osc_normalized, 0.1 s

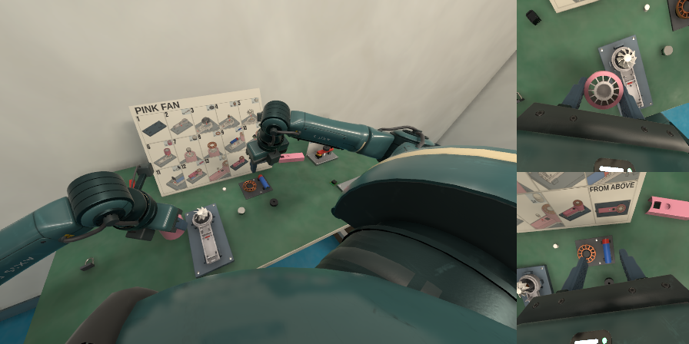R 435 -305 107, 31 -7 -95, -12 -99 4, 58. L 400 4 101, 26 -20 -94, -68 -73 -3, 56. Base. Camera 96 -47 501, 58 -41 -71, -58 -82 0

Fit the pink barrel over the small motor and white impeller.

[0.000, 0.000, 0.000, 0.000, 0.000, 0.000, -0.05, 0.019, -0.094, 0.000, -0.011, -0.002, 0.012, 0.15, 0.000, 0.000, 0.000]
